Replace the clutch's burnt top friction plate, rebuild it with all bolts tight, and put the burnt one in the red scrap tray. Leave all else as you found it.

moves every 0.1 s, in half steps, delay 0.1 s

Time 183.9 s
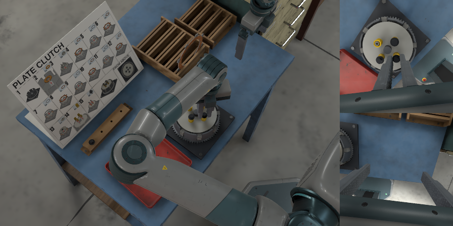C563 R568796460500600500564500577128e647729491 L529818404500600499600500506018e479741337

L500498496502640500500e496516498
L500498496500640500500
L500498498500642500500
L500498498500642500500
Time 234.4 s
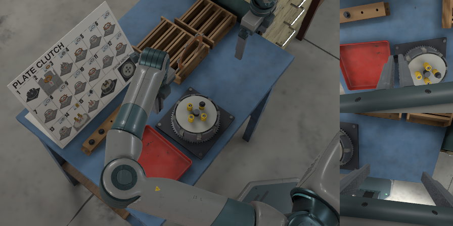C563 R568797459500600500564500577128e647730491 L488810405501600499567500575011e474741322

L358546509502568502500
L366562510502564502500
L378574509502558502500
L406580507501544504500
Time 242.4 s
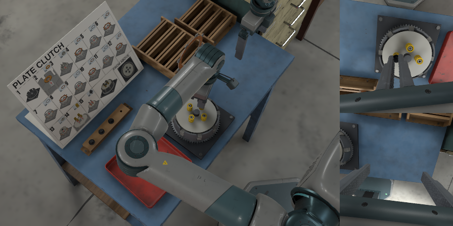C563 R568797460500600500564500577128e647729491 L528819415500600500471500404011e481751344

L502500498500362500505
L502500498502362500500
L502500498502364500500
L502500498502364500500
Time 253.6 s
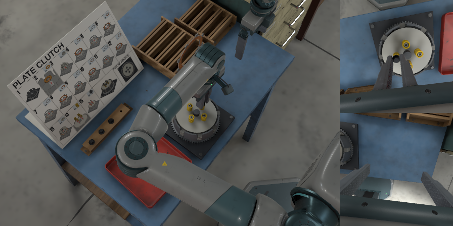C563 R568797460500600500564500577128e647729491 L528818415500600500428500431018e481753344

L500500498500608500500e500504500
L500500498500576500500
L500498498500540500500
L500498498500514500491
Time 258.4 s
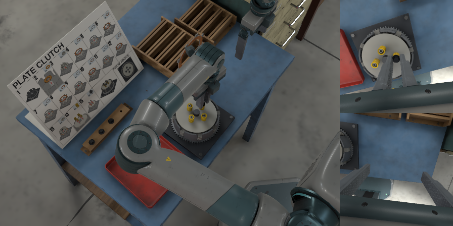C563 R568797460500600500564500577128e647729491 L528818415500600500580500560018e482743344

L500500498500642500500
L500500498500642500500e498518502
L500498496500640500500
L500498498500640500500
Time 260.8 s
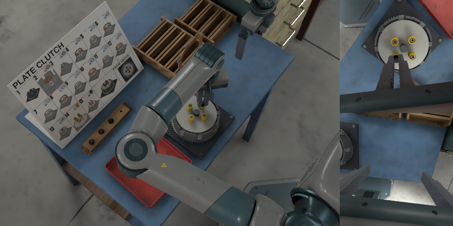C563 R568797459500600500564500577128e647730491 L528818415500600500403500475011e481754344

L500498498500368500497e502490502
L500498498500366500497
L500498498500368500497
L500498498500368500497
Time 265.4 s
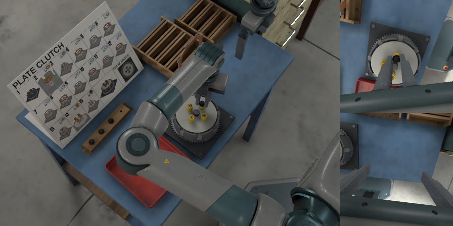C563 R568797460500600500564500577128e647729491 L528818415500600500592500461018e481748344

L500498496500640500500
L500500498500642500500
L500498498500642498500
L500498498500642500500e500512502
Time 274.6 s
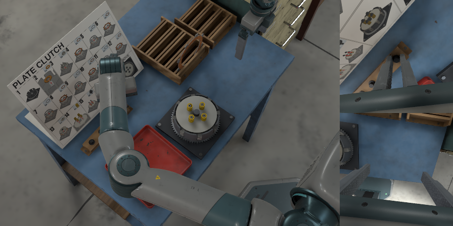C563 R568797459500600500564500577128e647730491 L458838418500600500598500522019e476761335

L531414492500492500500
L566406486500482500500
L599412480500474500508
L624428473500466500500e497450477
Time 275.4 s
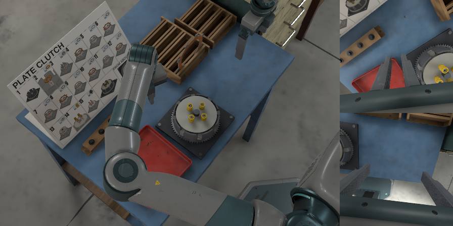C563 R568796459500600500564500577128e647729491 L485814413499600501589501545027e475746328

L653492468498458498500
L653502468500458498500
L649514470500460498500e515488538
L626528473499466496500
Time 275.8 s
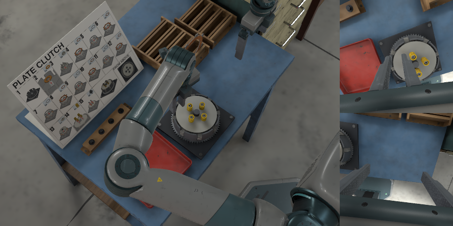C563 R568797459500600500564500577128e647730491 L510812408499600500576501566027e476742330

L597540480499474496500
L560550487499484496500
L529552493500492498500
L509538495
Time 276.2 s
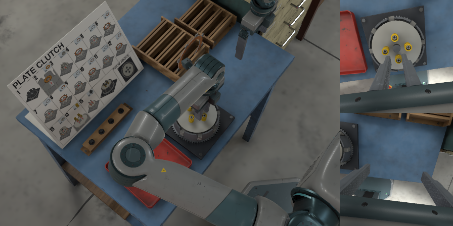C563 R568797460500600500564500577128e647729491 L528818405500600500563500577027e478743336

hold
hold
hold
L500498498500500500486
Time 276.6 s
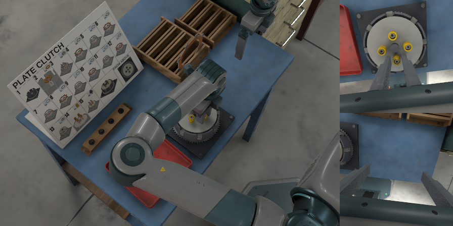C563 R568797459500600500564500577128e647729491 L529823404500600500562500578027e478746337

hold
L500498498
hold
L502494498500500500493
L500468498500500500504
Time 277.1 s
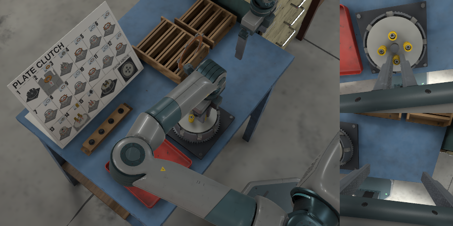C563 R568797460500600500564500577128e647729491 L529823404500600500562500578018e478746337

L498442500
L486426514
L470432533
L444454562
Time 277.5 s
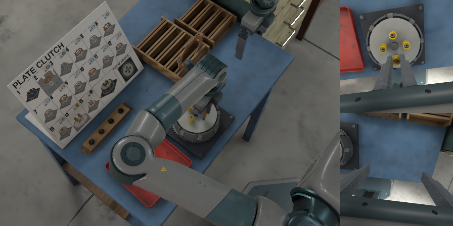C563 R568797459500600500564500577128e647729491 L529816405500600500562500578018e479742336

L423480583
L412508596
L409530600e520526551
L414554594
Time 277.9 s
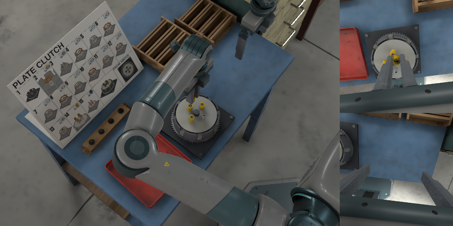C563 R568797460500600500564500577128e647729491 L517811418501600499562500578018e481741341

L419572587
L432590574
L444604560
L463600538
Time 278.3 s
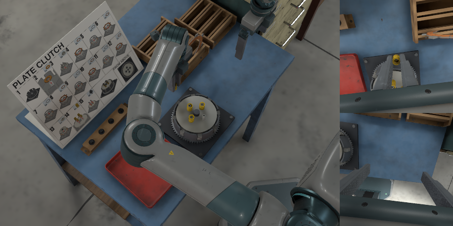C563 R568797460500600500564500577128e647729491 L503821433501600499562500578018e485749351

L479588520
L491566507
L498548502
L500526498
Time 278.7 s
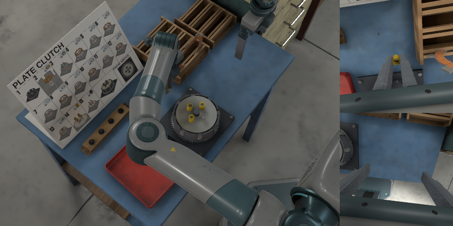C563 R568797460500600500564500577128e647729491 L498837438501600499562500578018e487758355

L500512498
hold
hold
hold
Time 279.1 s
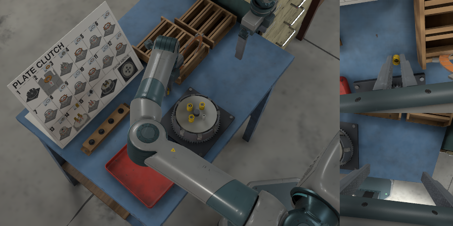C563 R568797460500600500564500577128e647729491 L498841439500600500562500578018e487760355

L500498496500500500510
L500498496500500500509
hold
hold
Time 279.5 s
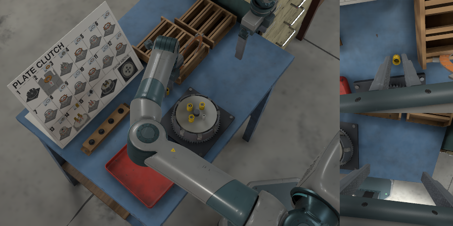C563 R568797460500600500564500577128e647729491 L498841438500600500562500578027e487760355

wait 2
L500482498
L502462498
L505428493
L514402482
L532386456
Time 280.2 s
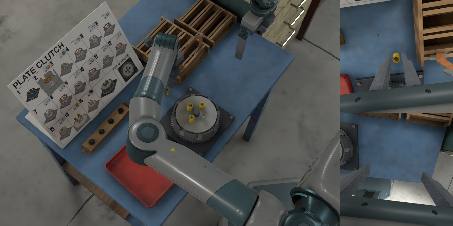C563 R568797460500600500564500577128e647729491 L498836439500600500562500578027e486758355

L553384432
L570408402
L582438389
L575488394
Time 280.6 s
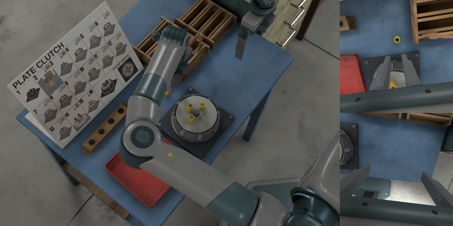C563 R568797460500600500564500577128e647729491 L506817429500600500562500578027e483746347

L561526417
L538550450e488522482
L519554476
L507538491
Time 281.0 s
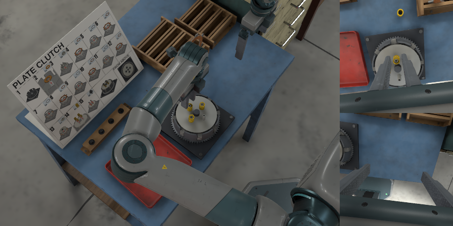C563 R568796459500600500564500577128e647729491 L517818414499600500562500578027e479745338

hold
hold
hold
L500498498500500500486
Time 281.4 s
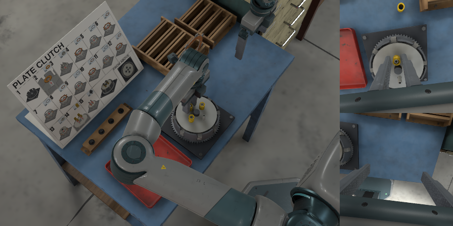C563 R568797460500600500564500577128e647729491 L517823414500600500562500578027e479747339

hold
hold
hold
L500494498
L500470498502500500493
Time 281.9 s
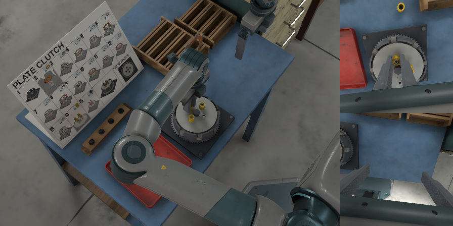C563 R568797460500600500564500577128e647729491 L517823414500600499562500578018e479747339

L498442500502500500504
L485424506
L468430518
L435460538
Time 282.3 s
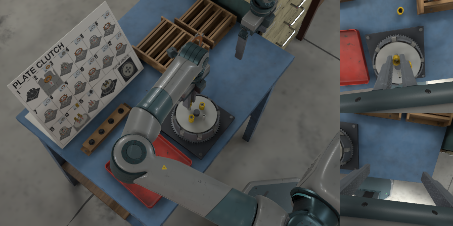C563 R568797459500600500564500577128e647729491 L517816414500600500562500578018e479743338

L411498554
L400540560500500500500
L402572557
L420598547
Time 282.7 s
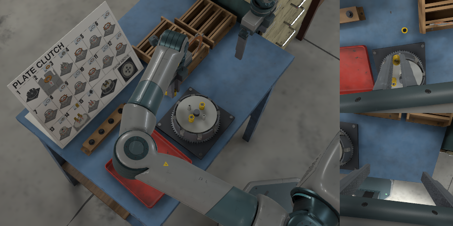C563 R568797460500600500564500577128e647729491 L502815424501600499562500578018e480744341

L440612533
L463608520
L481592510
L494568503
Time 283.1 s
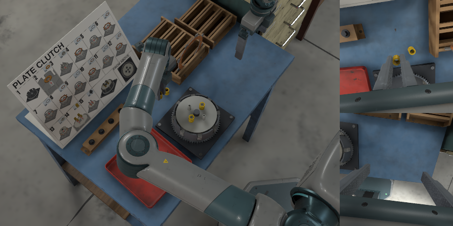C563 R568797460500600500564500577128e647729491 L492832429501600499562500578018e481755345

L498548500
L500526498
hold
hold
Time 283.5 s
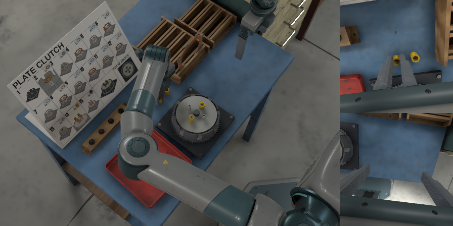C563 R568797459500600500564500577128e647729491 L491841430500600500562500578018e481761346

hold
L500498496500500500510
L500498496500500500509
hold
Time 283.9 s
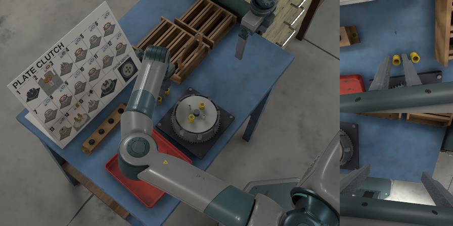C563 R568797460500600500564500577128e647729491 L491841430500600500562500578027e481761346

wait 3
L500482498
L502464498500502500500
L508436497500508500500
L517414490500520500500e500450496
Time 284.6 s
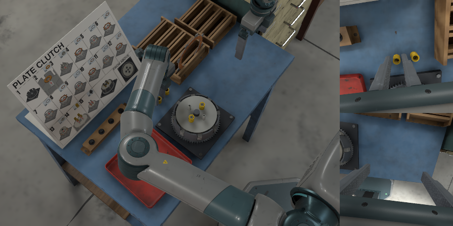C563 R568797460500600500564500577128e647729491 L491839430500600500563500578027e481760346

L541400481500548500500e501440494
L562398471500576500500
L581414464500598500500
L589432461500610500500
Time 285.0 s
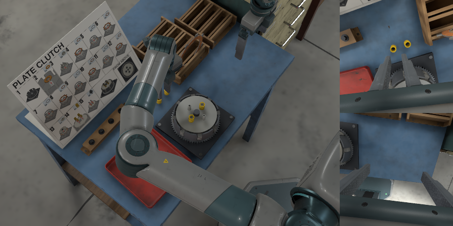C563 R568797459500600500564500577128e647729491 L497823428500600500579500561027e481750344

L592454459498614500500
L594470459498616498500
L594486459498614498500
L592500459498610498500
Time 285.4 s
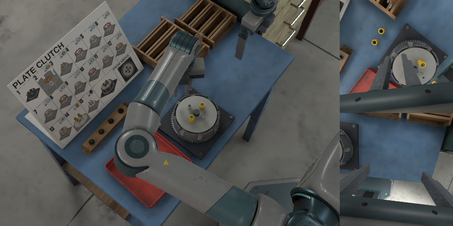C563 R568797459500600500564500577128e647729491 L512814421499600500600501500027e481745342

L577520465498594500500
L560536471498574500500
L536548482500544498500
L517550490500522498500e499532506
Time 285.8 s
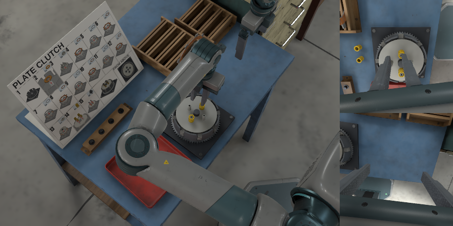C563 R568797459500600500564500577128e647729491 L526816416499600500584501445027e481748344

L505536495e498518500
Le500510502
hold
hold
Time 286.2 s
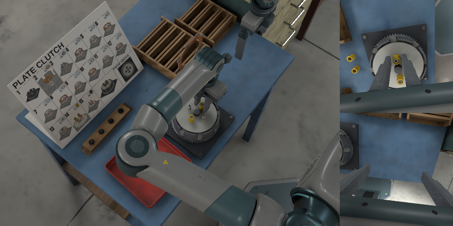C563 R568797460500600500564500577128e647730491 L528823415500600500578500437027e481751344

hold
L500498498500500500486
hold
hold
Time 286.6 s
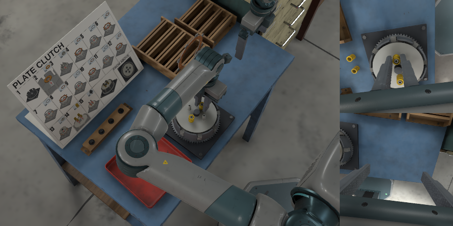C563 R568797460500600500564500577128e647729491 L528823415500600500578500437017e481752344

hold
L500494498500500500494
L500470498
L496442500
L471426503
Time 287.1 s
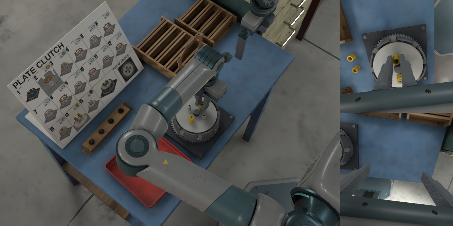C563 R568797460500600500564500577128e647729491 L528821415500600500578500437017e481751345

L439430505
L394458513
L363490517
L348530520
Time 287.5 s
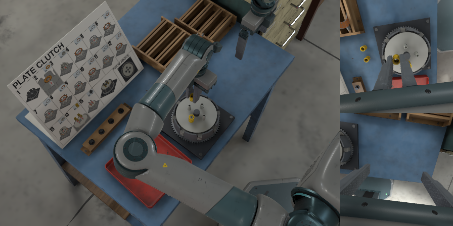C563 R568796459500600500564500577128e647729491 L516811417500600499578499437017e480745341

L351560518
L369592514
L390610513
L425614507
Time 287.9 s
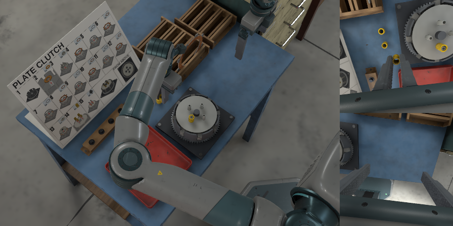C563 R568797460500600500564500577128e647729491 L492821420501600499578498437017e477752337

L457604503
L484580502e502542502
L496554500e502524502
L500528498e502514502
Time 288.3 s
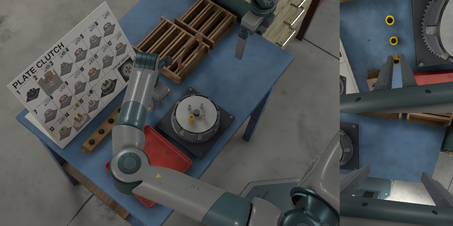C563 R568796459500600500564500577128e647729491 L484838421500600499578499437017e477762337

hold
hold
hold
hold
L502498498500500500510
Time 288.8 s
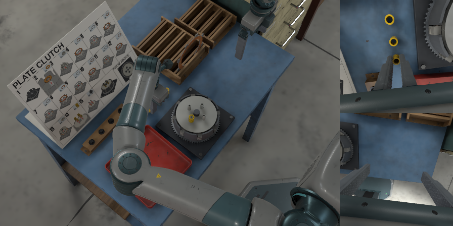C563 R568796459500600500564500577128e647729491 L484841421500600500578500437017e477764337

hold
hold
L500498498
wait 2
L500484498
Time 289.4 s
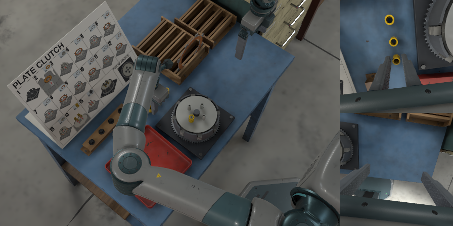C563 R568797459500600500564500577128e647729491 L484841421500600499578500437027e477764337

L502464498
L507436495
L517414490
L539398477
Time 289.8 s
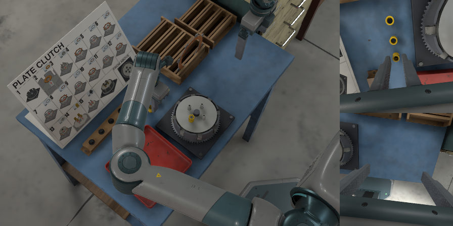C563 R568797460500600500564500577128e647729491 L485834421500600500578500437027e477761337

L563394463
L589408450
L606428442
L619456436e496466479
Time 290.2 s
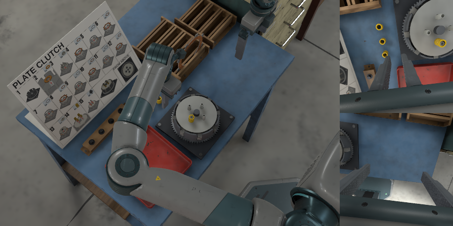C563 R568797459500600500564500577128e647729491 L496818415499600500578501437027e476752333

L621482434
L604510442
L578534455
L546548473
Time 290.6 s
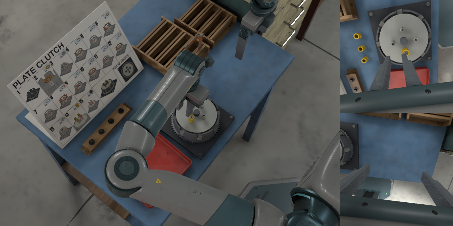C563 R568796459500600500564500577128e647729491 L515815405499600500578501437027e476747330

L522552487
L509538495
hold
hold
